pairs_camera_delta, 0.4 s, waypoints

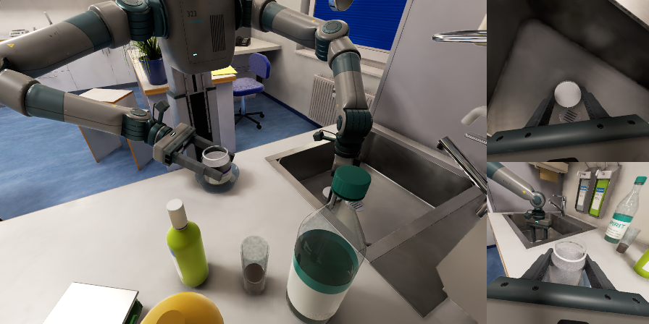R -51 9 590, 91 42 -6, -32 57 -76, 74. L 297 105 751, 2 80 60, 42 -55 72, 62. Camera 1326, -2 -80 -60

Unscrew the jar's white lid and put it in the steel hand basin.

R: position x=+0 y=+7 z=+5 grip=-7 | L: position x=+1 y=+4 z=+4 rotation rx=-0.1 ry=+0.0 rz=+0.0 grip=-8
